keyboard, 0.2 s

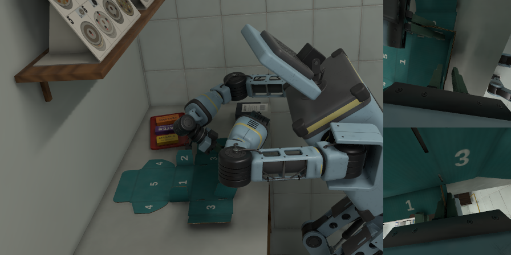R 27 995 1557, 74 67 -7, 9 1 100, 2. L 66 974 1469, -34 90 29, 92 37 -9, 24. Base. Camera 1862, -6 48 87, 99 11 0

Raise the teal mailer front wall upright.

R> x2 L> a6 f16 x24
